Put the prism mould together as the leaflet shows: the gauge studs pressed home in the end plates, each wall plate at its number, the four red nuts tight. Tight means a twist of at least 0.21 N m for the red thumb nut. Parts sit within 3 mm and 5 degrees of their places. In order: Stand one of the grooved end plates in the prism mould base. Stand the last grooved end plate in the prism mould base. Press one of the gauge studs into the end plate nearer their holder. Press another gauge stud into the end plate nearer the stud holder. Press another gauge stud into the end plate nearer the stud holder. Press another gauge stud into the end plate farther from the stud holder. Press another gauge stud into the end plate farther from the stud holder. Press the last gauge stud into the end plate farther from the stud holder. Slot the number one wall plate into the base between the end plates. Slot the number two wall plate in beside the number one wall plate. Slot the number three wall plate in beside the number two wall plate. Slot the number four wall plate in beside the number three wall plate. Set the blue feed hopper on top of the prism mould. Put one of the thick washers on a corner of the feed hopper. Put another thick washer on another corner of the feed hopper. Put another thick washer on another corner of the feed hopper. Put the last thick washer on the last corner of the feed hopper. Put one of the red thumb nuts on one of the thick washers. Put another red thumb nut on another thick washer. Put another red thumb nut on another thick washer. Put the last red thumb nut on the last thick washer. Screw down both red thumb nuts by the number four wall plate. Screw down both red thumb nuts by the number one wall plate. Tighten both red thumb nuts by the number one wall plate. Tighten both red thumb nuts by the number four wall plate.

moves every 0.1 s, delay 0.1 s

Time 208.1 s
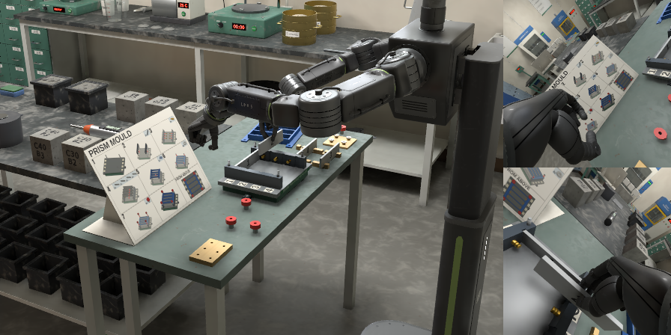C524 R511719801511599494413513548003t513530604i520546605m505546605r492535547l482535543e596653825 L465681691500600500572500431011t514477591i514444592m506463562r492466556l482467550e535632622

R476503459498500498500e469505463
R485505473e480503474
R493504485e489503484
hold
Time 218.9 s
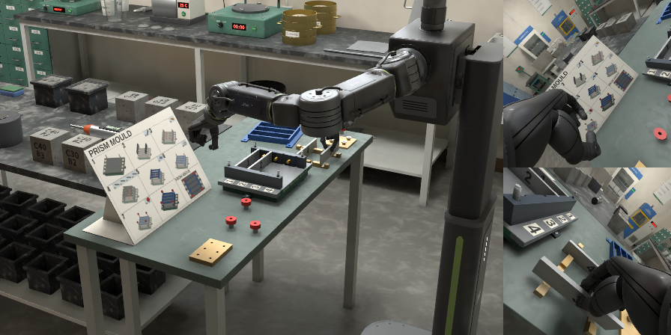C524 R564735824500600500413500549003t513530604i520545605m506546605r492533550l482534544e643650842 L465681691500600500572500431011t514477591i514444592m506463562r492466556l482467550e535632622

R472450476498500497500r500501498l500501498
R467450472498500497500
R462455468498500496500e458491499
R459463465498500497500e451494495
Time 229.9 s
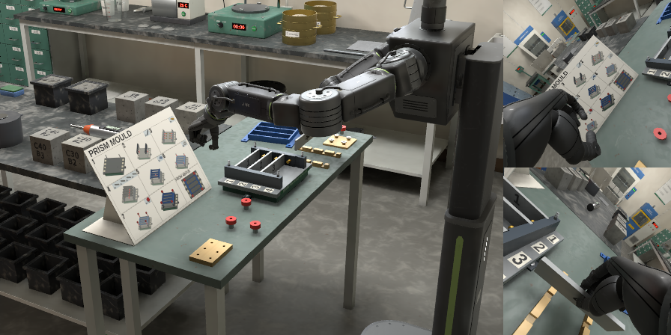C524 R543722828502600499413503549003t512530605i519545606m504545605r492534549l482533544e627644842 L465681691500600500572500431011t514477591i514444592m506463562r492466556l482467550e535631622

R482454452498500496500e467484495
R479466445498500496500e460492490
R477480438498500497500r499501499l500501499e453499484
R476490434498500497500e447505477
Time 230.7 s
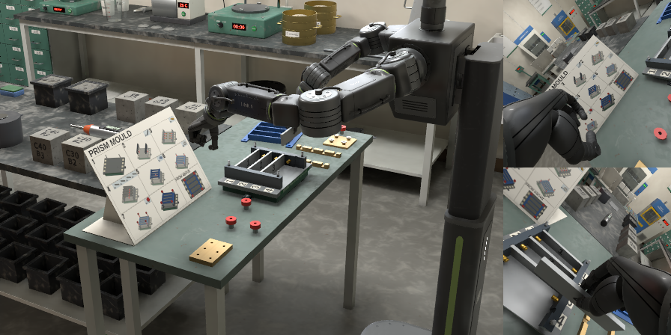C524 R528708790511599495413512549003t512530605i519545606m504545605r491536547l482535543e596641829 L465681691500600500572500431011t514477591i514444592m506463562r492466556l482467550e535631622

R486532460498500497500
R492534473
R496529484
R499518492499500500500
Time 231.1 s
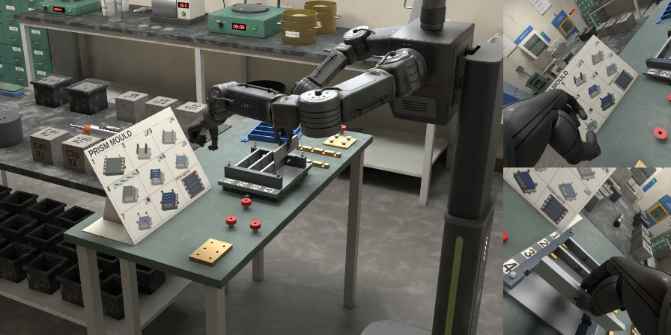C524 R523718776514599493414516549003t512530605i519545606m504545605r491536547l482535543e587645820 L465682691500600500572500431011t514477591i514444592m506463562r492466556l482467550e535631622

R500509497
R501502499
hold
hold
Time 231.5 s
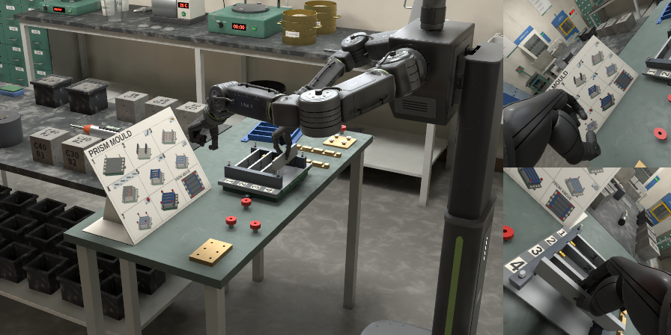C524 R523722775514599493414516548003t512530605i519545606m504545605r491536547l482535543e586647819 L465681691500600500572500431011t514477591i514444592m506463562r492466556l482467550e535631622

R501499501499500500500
R501500501499500499500
R501501501
R501502501
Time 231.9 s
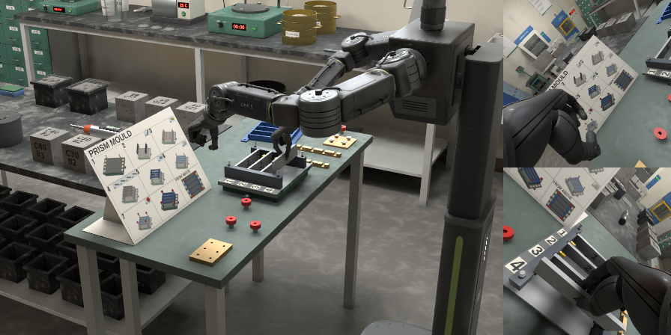C524 R522722775515599492414517548003t512530605i519545606m504545605r491536547l482535543e586648819 L465681691500600500572500431011t514477591i514444592m506463562r492466556l482467550e535631622

R501502500
R501502500
R501501501t501519492i498488495m500492495
R500500502
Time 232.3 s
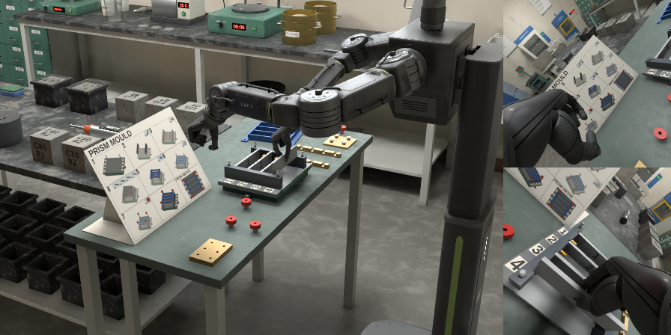C524 R522723775515598492414517548003t512530604i519545606m504546605r491536547l482535543e586648818 L465681691500600500572500431011t514477591i514444592m506463562r492466556l482467550e535631622

R499499502
R499499502
R501499501501500502500
R503499499503499505500
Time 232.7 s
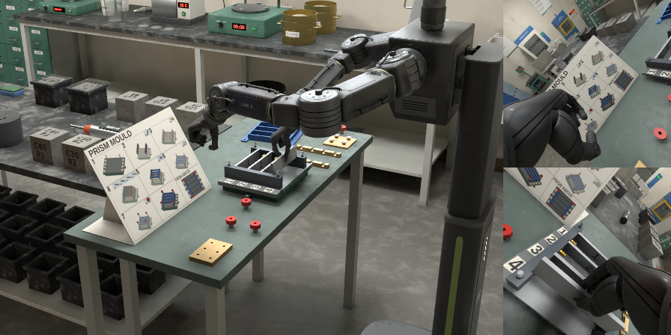C524 R522724775515599492414517548003t512530604i520545606m505546605r491536547l482535543e586649818 L465681691500600500572500431011t514477591i514444592m506463562r492466556l482467550e535631622

R506500498505499509500
R507501497506500511500
R506501498504500509500e501503500
hold
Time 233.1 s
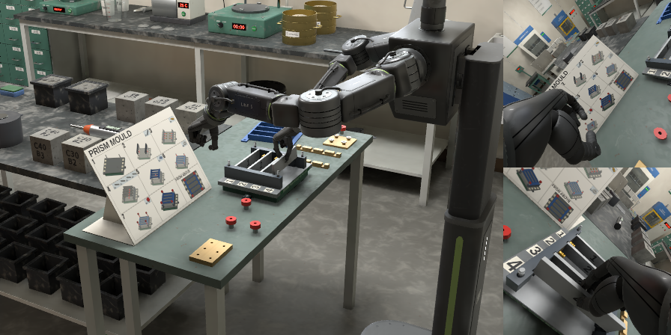C524 R523725775505600498413505549003t512530604i520546606m505546605r491536547l482535543e587650818 L465681691500600500572500431011t514477591i514444592m506463562r492466556l482467550e535632622

hold
hold
hold
R502500500
R502503500500500501500
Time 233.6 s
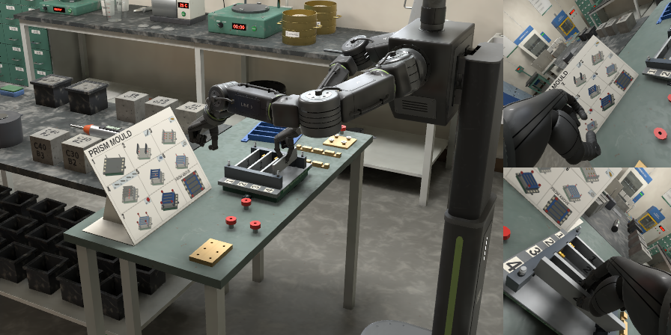C524 R523725775503600498413504549003t512530604i520546606m505546605r491536547l482535543e587650819 L465681691500600500572500431011t514477591i514444592m506463562r492466556l482467550e535632622

R503508499501500501500
R503513499
R502516500501500501500
R502516500
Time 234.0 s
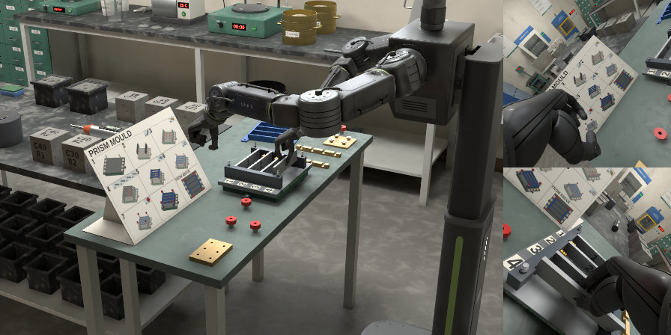C524 R523728774502600499413503549003t512530604i520546606m505546605r491536547l482535543e587653817 L465681691500600500572500431011t514477591i514444592m506463562r492466556l482467550e535632622

R502512500
R502508501
R501504501
hold
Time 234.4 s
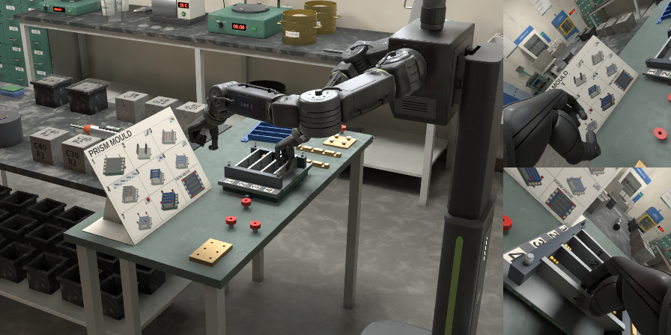C524 R523733775502600499413502549003t512530604i520545606m505546605r491536547l482535543e588655816 L465681691500600500572500431011t514477591i514444592m506463562r492466556l482467550e535632622

R501499500
Rt502518493i497487494m500492496
hold
hold
Rt501510497i500493497m500496498
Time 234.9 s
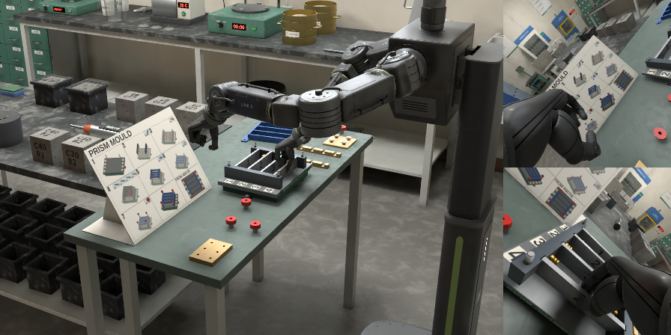C524 R523733774502600499413502549003t511530604i517545605m505546605r491536547l482535543e588655816 L465681691500600500572500431011t514477591i514444592m506463562r492466556l482467550e535632622

Rt501500500i501500500m499500500
R502498501t500499500i501501500m500501500
R502496501t500499500i500502500m500502500
R501493500t500499500i500502500m500502500
R501489500t500498500i500503500m500503500
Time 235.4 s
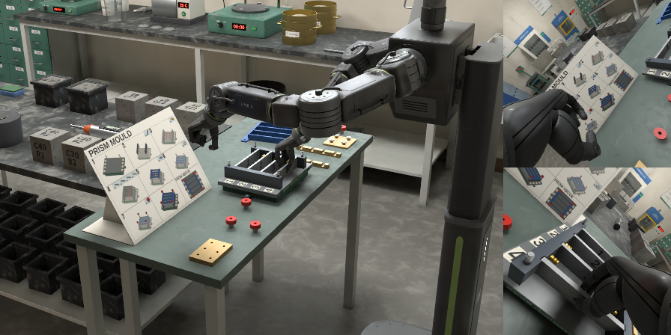C524 R523733775502600499413502549007t511528605i518547606m505547605r491536547l482535543e588655816 L465681691500600500572500431011t514477591i514444592m506463562r492466556l482467550e535632622

R501486500t501492500i500509500m500508500r500500502l500499503e498490503
R502486500t501494500i501508500m500508500r500499503
R502490501t501497500r500498506l501498505
Rr500500504l500499503
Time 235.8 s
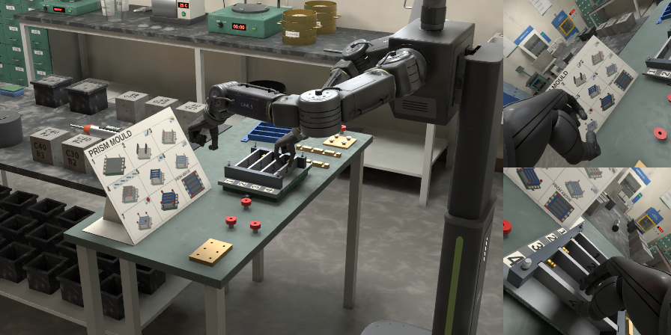C524 R523728774502600499413502549021t512521605i519555606m505555605r491535549l481534545e587652818 L465681691500600500572500431011t514477591i514444592m506463562r492466556l482467550e535631622

Ri501501500r500500503l500500502
R501499500r500500502l500500501
Rl501500501
Rr500500502l501500501
R501494500l500500501
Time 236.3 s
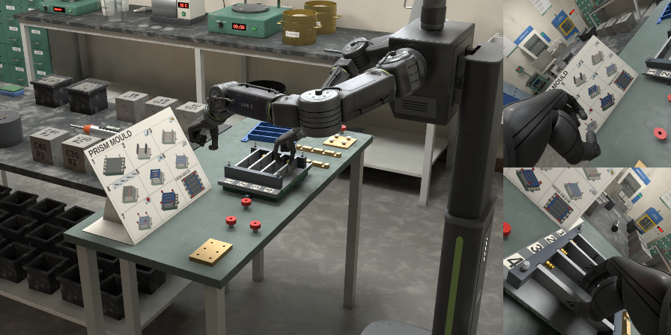C524 R523728775502600499413502549022t512522605i520557606m505557605r491534554l482533549e587652818 L465681691500600500572500431011t514477591i514444592m506463562r492466556l482467550e535631622

R501485500l500500501
R501481501
R502486500r500499501
hold
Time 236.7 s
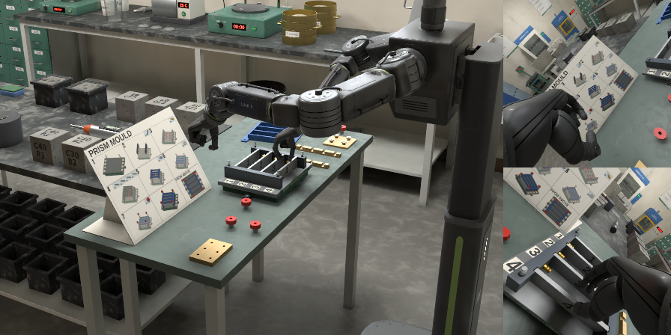C524 R523723774502600499413502549022t512522605i520557606m505557605r491534555l482533550e587650819 L465681691500600500572500431011t514477591i514444592m506463562r492466556l482467550e535631622

hold
hold
R501499501
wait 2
B503500500
B512500500
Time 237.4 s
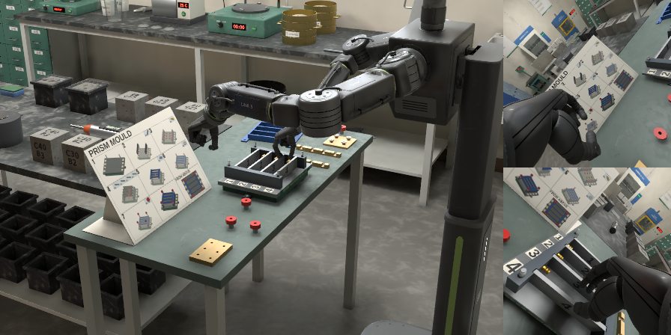C524 R523723775502600499413502549022t512522605i520557606m505557605r491533556l482533550e587650819 L465681691500600500572500431011t514477591i514444592m506463562r492466556l482467550e535631623

B524499500
B535499500
B542499500
B546499500
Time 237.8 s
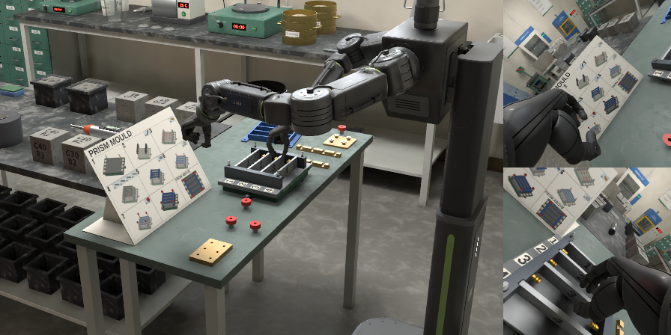C524 R514722780502600499413502549022t512522605i520557606m505557605r491533556l482533550e575650826 L456681696500600501572500431011t514477591i514444592m506463562r492466556l482467550e523632630

B545498500
B539498500
B529499500
B517500500
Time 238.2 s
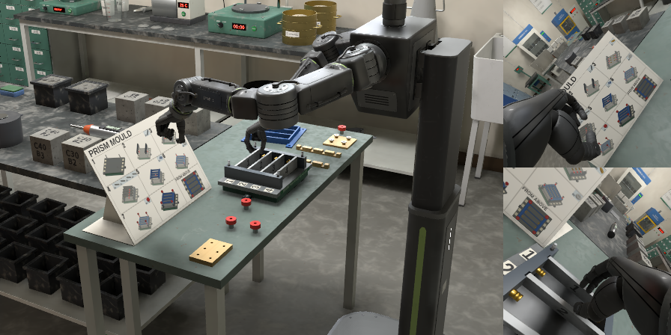C524 R497723790502600499413502549022t512522605i520557606m505557605r491533556l482533550e561649835 L439682706501600500572500431011t514477591i514444592m506463562r492466556l482467550e509631638

hold
hold
hold
hold
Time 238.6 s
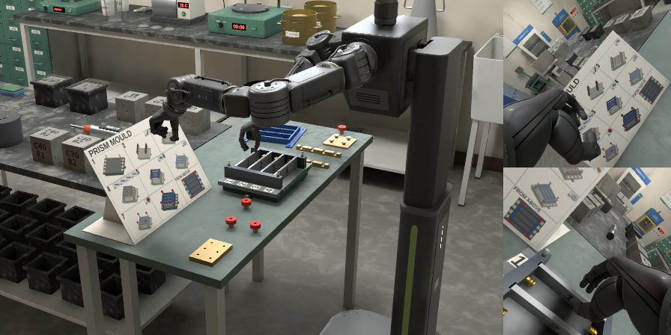C524 R496722791502600499413502549022t512522605i520557606m505557605r491533556l482533550e560649836 L438681707500600501572500431011t514477591i514444592m506463562r492466556l482467550e508631639

hold
hold
hold
hold
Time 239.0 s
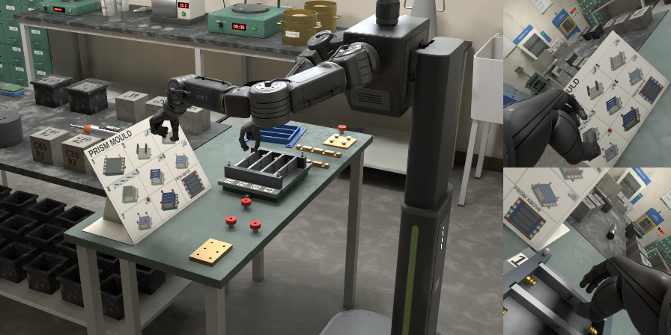C524 R495723791502600499413502549022t512522605i520557606m505557605r491533556l482533550e560650835 L437682707501600500572500431011t514477591i514444592m506463562r492466556l482467550e508631639

R504499506500503501500t500499500i500501500m500501500
R505500515500506501500t500493500i500506500m500507500
R508501529499511502500t500488500i500512500m500512500
R511502540499515503500t500484500i500516500m500516500
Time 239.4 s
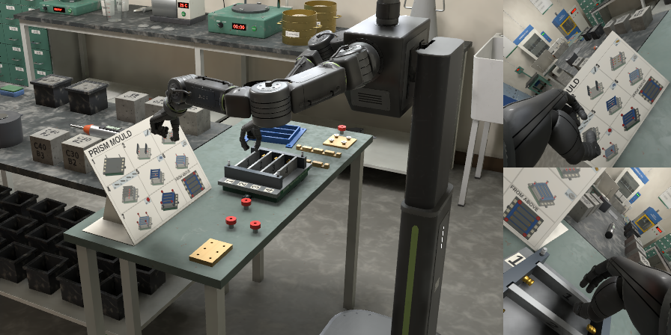C524 R496723794501600499415501552029t512518605i520560606m505561605r491533556l482533550e562650837 L438681707500600501572500431011t514477591i514444592m506463562r492466556l482467550e508631639

R514502549499519504500t500483500i500517500m500517500e522499520
R515502555499522504500
R516502557499523504500
R516502558499524504500
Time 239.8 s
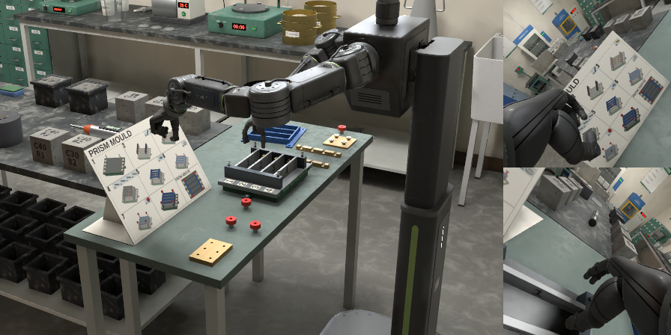C524 R500723807497600498426499567064t512501605i520578606m505578605r491533556l482533550e568650843 L438681707500600500572500431011t514477591i514444592m506463562r492466556l482467550e508631639

R516502558499524504500e525501516
R516500559499524505500e524498515
R516500559500524505500e521497513
R516499559500523504500
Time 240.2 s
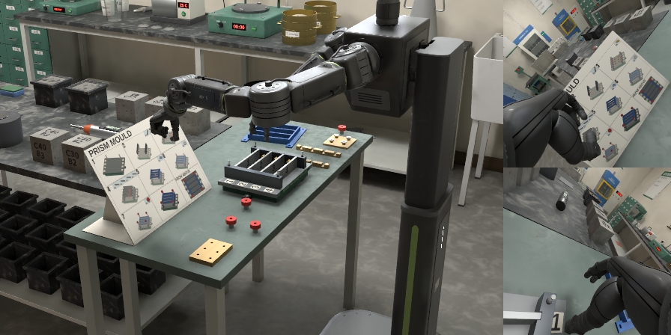C524 R504724826492600498447498585068t512499605i520579606m505580605r491533556l482533550e577650849 L438681707500600500572500431011t514477591i514444592m506463562r492466556l482467550e508631639

R516500558499523504500
R516500558499523504500
R517502558499524504500e516499507
R516503558500524505500e512499505
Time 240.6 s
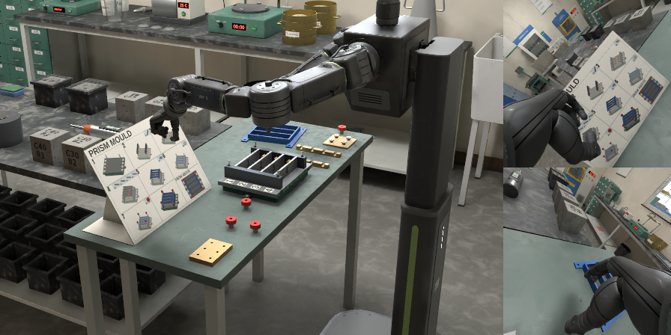C524 R509724848486599500475497597068t512499605i520579606m505580605r491533556l482533550e586649853 L438681707500600500572500431011t514477591i514444592m506463562r492466556l482467550e508631639

R516507557500524505500
R515512555499523505500
R515516555499523504500
R515519554499523504500
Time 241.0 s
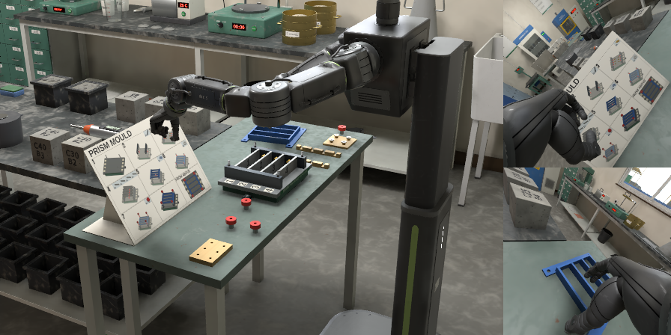C524 R514727867481598503502498600068t512499605i520579606m505580605r491533556l482533550e589651854 L438681707500600500572500431011t514477591i514444592m506463562r492466556l482467550e508631639

R514519552500523504500
R514518547500521504500e490509493
R511514537500517503500e489507493
R508510527500512503500
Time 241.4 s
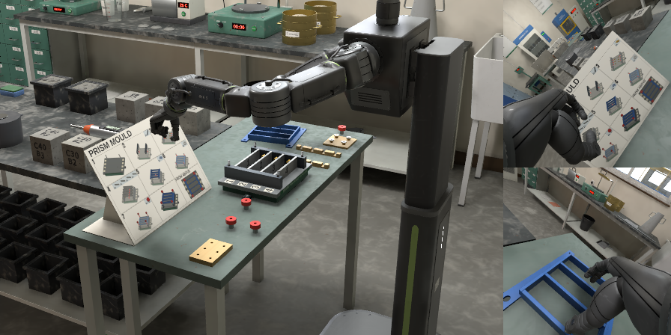C524 R518734884478597507527499596068t512499605i520579606m505580605r491533556l482533550e587654852 L438681707500600500572500431011t514477591i514444592m506463562r492466556l482467550e508632639

R505505515500507502500
R503502507
hold
hold
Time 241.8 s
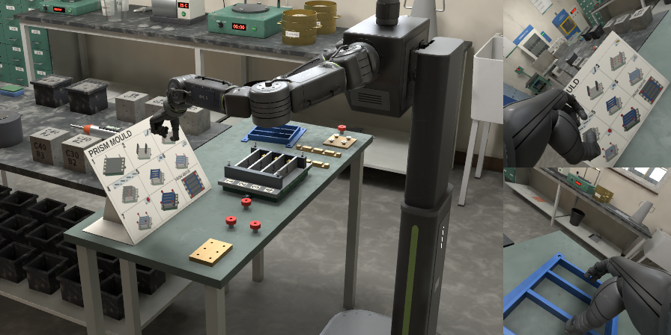C524 R520736890477597508535500594068t512499605i520579606m505580605r491533556l482533550e586655851 L438681707500600500572500431011t514477591i514444592m506463562r492466556l482467550e508632639

hold
R502506500
R502512500
R502520500
R501524500500500499500t500501500i500499500m500497500
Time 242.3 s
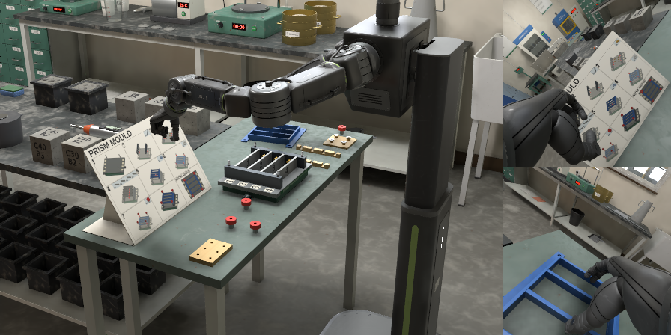C524 R520738890477597508535500594068t512499605i520579606m505580605r491533556l482533550e585657850 L438681707500600500572500431011t514477591i514444592m506463562r492466556l482467550e508632639

R500523500t500503500i500497500m500495500
R500518500t500503500m500495500
R500510500t500503500i500497500m500495500
Rt500503500i500497500m500495500
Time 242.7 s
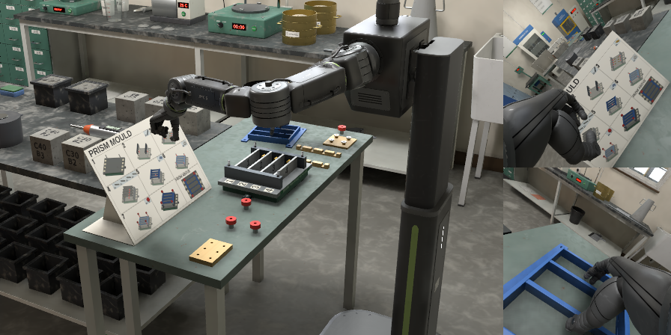C524 R519745890478597508535500594061t513502605i520577606m505575605r491533556l482533550e582661846 L438681707500600500572500431011t514477591i514444592m506463562r492466556l482467550e508632639

Rt500503500m500495500
Rt500503500i500497500m500495500
Rt500503500i500497500m501500500
Rt500503500m500501500
Rt500503500i500497500
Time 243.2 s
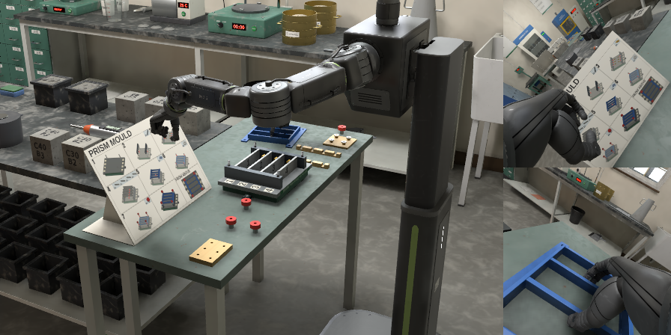C524 R519746890478597508535500594053t513506605i520572606m505572605r491533556l482533550e581662846 L438681707500600500572500431011t514477591i514444592m506463562r492466556l482467550e508632639

Rt500503500i500497500
Rt500499500i500501500
R501499500t501510499i500496499m500494499r500501499
R501496499t501522497i499490499m500489498r500500497l501500498
R501491498t502530494i499485499m500485497
R500482493500497501500i499486499
R500470486501493501500t503530493i499483498m500482496r500500498l500500498
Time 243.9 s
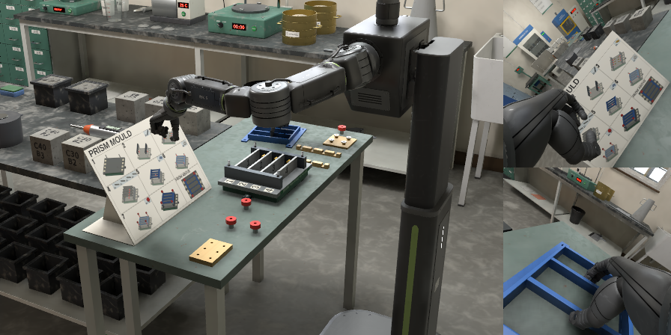C524 R519745890478597508535500594048t512509605i520570606m505570605r491533553l482533548e583660847 L438681707500600500572500431011t514477591i514444592m506463562r492466556l482467550e508632639

R499461474500488500500r500500498
R498453463500483500500t503531493r500500498l500500498e524471522
R497451455500479500500m499483496r500500498l501501498e523470520
R496450451500477500500
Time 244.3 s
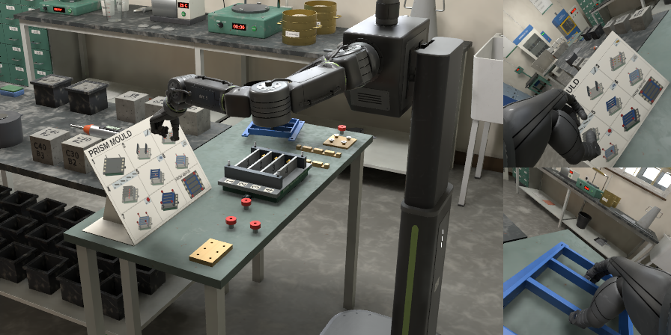C524 R518733881477597506521499598048t512509605i520570606m506570605r492533551l482533546e591652854 L438681707500600500572500431011t514477591i514444592m506463562r492466556l482467550e508632639

R496452448499476500500r500501498l500501498
R495454447499476500500
R495460444499475500500
R494469441499475500500r500501498l500501499e502488503
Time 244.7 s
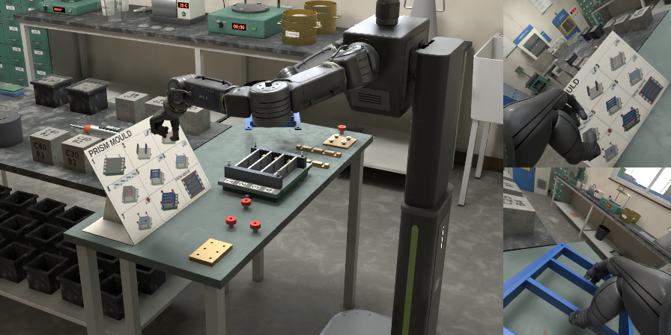C524 R516718864476597499495499600048t512509605i520570606m505570605r492534549l482535544e597645858 L438681707500600500572500431011t514477591i514444592m506463562r492466556l482467550e508632639

R495480437500475500500e495493500
R494489434500475500500e488498497
R494495431499475500500e484503495
R493497431499476500500e480506493
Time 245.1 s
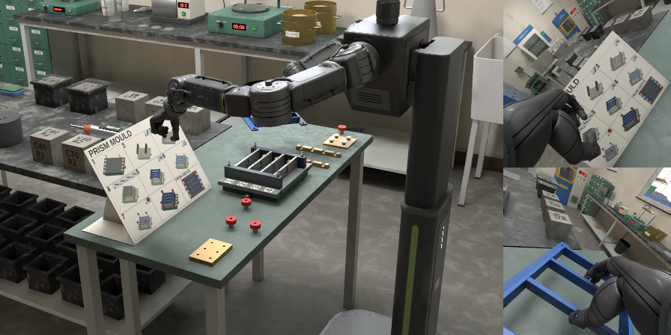C524 R515712846477597494470499595048t512509605i520570606m505570605r492535547l482536543e596643858 L438681707500600500572500431011t514477591i514444592m506463562r492466556l482467550e508631639

R493498430499476500500m500484496r500501500e477507491
R494500430499476500500e474508489
R494501431499475500500e472508487
R494503431500475500500e470509485
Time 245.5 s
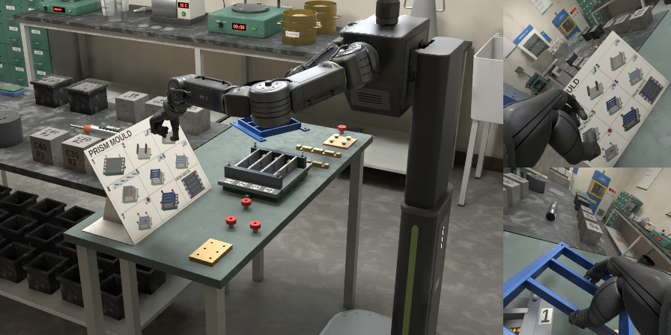C524 R512712820480597487442500582048t512509605i520570606m505570605r492536547l482536543e587646854 L438681707500600500572500431011t514477591i514444592m506463562r492466556l482467550e508631639

R494504431500476500500e468510482
R494506432499476500500e467511479
R495507437499478500500e469511478
R496510447499481500500e474510480
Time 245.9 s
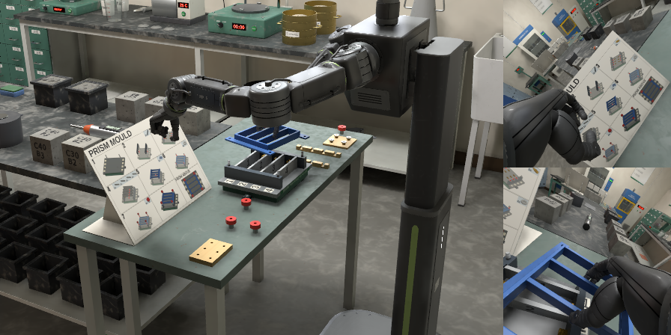C524 R509714797485597482422500563048t512509605i520570606m505570605r492536547l482536543e576650848 L438681707500600500572500431011t514477591i514444592m506463562r492466556l482467550e508632639

R497511461500486500500
R499510476499491500500
R501507488 L502499501
hold
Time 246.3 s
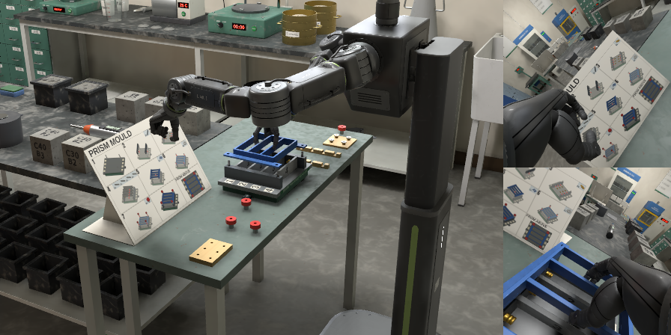C524 R508719784489597480413500550048t512509605i520570606m505570605r492536547l482536543e571653843 L437681707500600500572500431011t514477591i514444592m506463562r492466556l482467550e508631639

R502500499500499501500
hold
hold
hold
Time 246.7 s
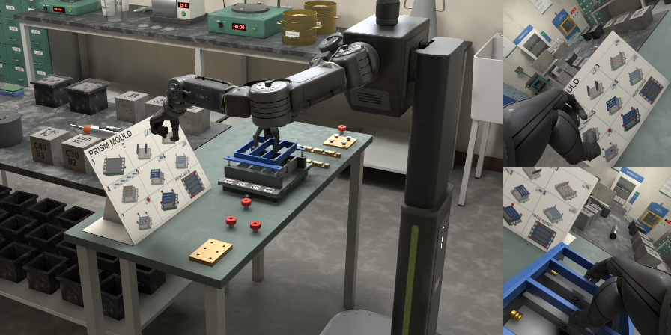C524 R508719783488597479413500549048t512509605i520570606m505570605r492536547l482536543e571654843 L438682707500600500572500431011t514477591i514444592m506463562r492466556l482467550e508631639

R501499501
hold
R502500501
hold
R502500501500501500500
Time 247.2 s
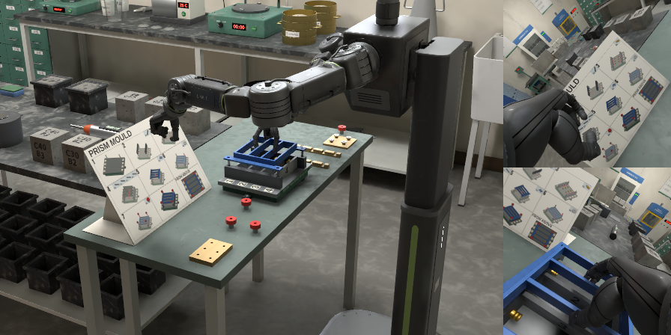C524 R508720783488597479413500549048t512509605i520570606m505570605r492536547l482536543e571654843 L438682707500600500572500431011t514477591i514444592m506463562r492466556l482467550e508631639

hold
R502500500
R502501500
R502503500
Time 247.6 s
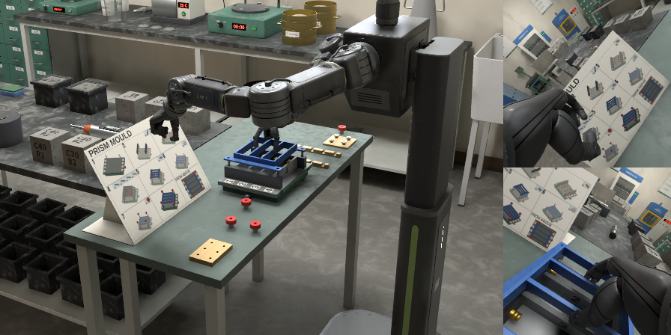C524 R508720784488597479413500549048t512509605i520570606m505570605r492536547l482536543e571654843 L438682707500600500572500431011t514477591i514444592m506463562r492466556l482467550e508631639

R502504500
R502506501
R501507501
R501507501
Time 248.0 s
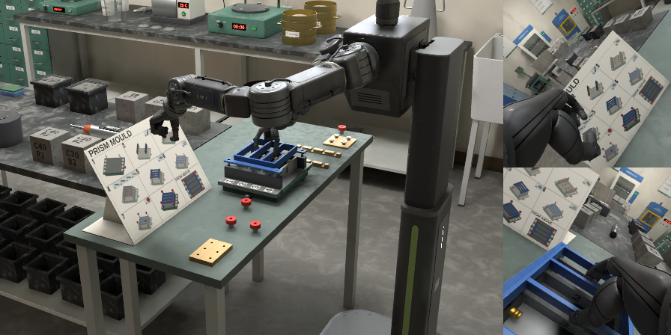C524 R508723784488597480413500549048t512509605i520570606m505570605r492536547l482536543e571656843 L438682707500600500572500431011t514477591i514444592m506463562r492466556l482467550e508631639

R501505500
hold
hold
hold
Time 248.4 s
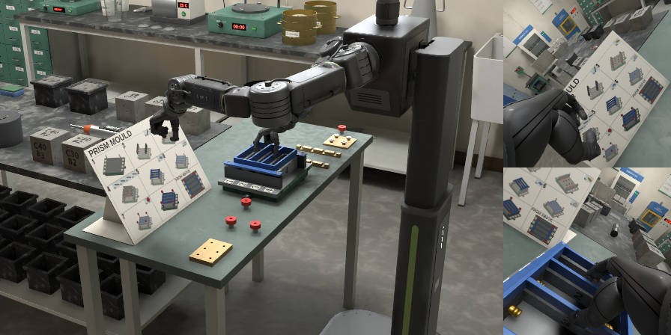C524 R508725784488597479413500549048t512509605i520570606m505570605r492536547l482536543e572657842 L438682707500600500572500431011t514477591i514444592m506463562r492466556l482467550e508631639

hold
R502498500
R503498500
hold
R503499501500499500500
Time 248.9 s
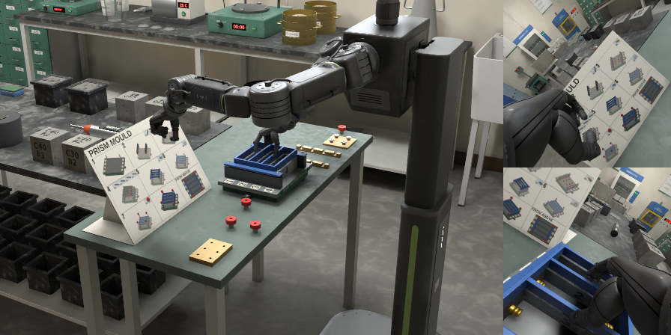C524 R508725783488597479413500549048t512509605i520570606m505570605r492536547l482536543e572657842 L437682707500600500572500431011t514477591i514444592m506463562r492466556l482467550e508631639

Rt504531492
hold
R501499500
R499499500499501500500
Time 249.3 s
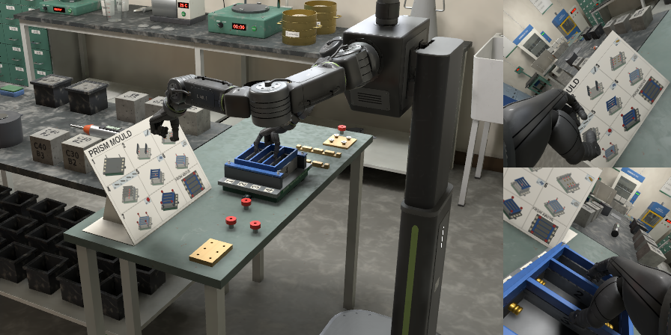C524 R509725784489597479413500548048t513509605i520570606m505570605r492536547l482536543e572657842 L437682707500600500572500431011t514477591i514444592m506463562r492466556l482467550e508631639

hold
R501499500
R502499500
R502499500500500501500
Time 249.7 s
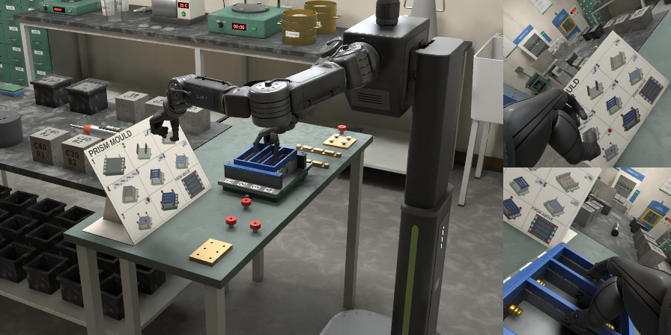C524 R508726783489597479413501549048t513509605i520570606m505570605r492536547l482536543e572657842 L438682707500600500572500431011t514477591i514444592m506463562r492466556l482467550e508631639

hold
hold
hold
R501499501
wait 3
